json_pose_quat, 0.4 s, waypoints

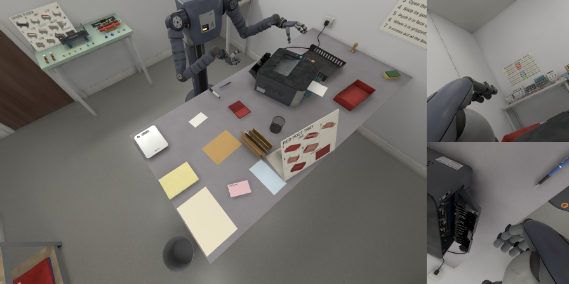R 381 88 246, 0 100 1, 0 1 -100, 52, tips 15 13 125, 21 80 125, 4 81 125, -12 81 122, -27 83 109. L 546 466 318, 80 1 -60, -59 -17 -79, 96, tips 16 12 123, 21 -106 124, 4 -106 126, -12 -107 122, -28 -104 102. Base. Camera 1263 -717 1084, -42 25 -87, 57 82 -4
{"right": {"position": [0.381, 0.088, 0.246], "rotation": [0.709, -0.705, -0.002, -0.001], "gripper": 0.052, "thumb": [0.015, 0.013, 0.125], "index": [0.021, 0.080, 0.125], "middle": [0.004, 0.081, 0.125], "ring": [-0.012, 0.081, 0.122], "little": [-0.027, 0.083, 0.109]}, "left": {"position": [0.546, 0.466, 0.318], "rotation": [0.292, -0.685, 0.575, -0.339], "gripper": 0.096, "thumb": [0.016, 0.012, 0.123], "index": [0.021, -0.106, 0.124], "middle": [0.004, -0.106, 0.126], "ring": [-0.012, -0.107, 0.122], "little": [-0.028, -0.104, 0.102]}, "base": [0.000, 0.000, 0.000]}

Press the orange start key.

{"right": {"position": [0.361, 0.177, 0.209], "rotation": [0.708, -0.706, -0.015, 0.016]}, "left": {"position": [0.629, 0.523, 0.310], "rotation": [0.306, -0.693, 0.554, -0.345], "thumb": [0.015, 0.012, 0.123], "middle": [0.004, -0.106, 0.125]}}
